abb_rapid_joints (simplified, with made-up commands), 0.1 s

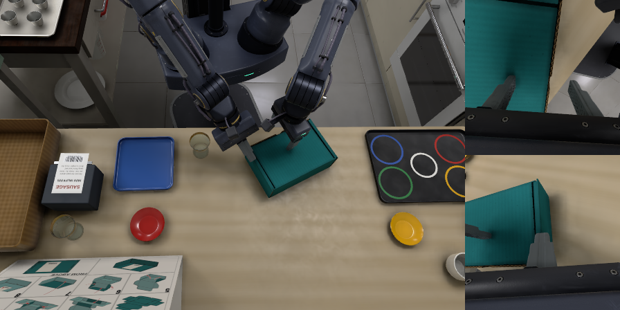R joints -16 27 -4 113 -15 7 18, 528 -77 83, 54 33 -77, 16 -94 -30, 0. L joints -14 44 16 82 -28 71 -40, 490 35 83, -6 -1 -100, -98 -16 6, 79. Torso joints 480. Base. Camera 834 -274 875, -37 17 -91, 32 94 5
T_ROB_R: MoveAbsJ [-16.0,27.2,-4.5,112.9,-15.3,7.3,17.5], v10, fine, tool0;
T_ROB_R: g_MoveTo 0.0;
T_ROB_L: MoveAbsJ [-14.5,43.8,15.6,81.9,-28.1,70.7,-40.1], v10, fine, tool0;
T_ROB_L: g_MoveTo 78.8;
Set_torso [480.4];
Set_base [0.0,0.0,0.0];

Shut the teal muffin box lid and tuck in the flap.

T_ROB_R: MoveAbsJ [-16.1,25.6,-4.7,113.3,-15.1,9.2,17.7], v80, fine, tool0;
T_ROB_L: MoveAbsJ [-14.4,42.3,15.8,81.6,-27.1,72.5,-40.1], v60, fine, tool0;
T_ROB_L: g_MoveTo 79.2;
Set_base [-0.1,0.0,0.0];
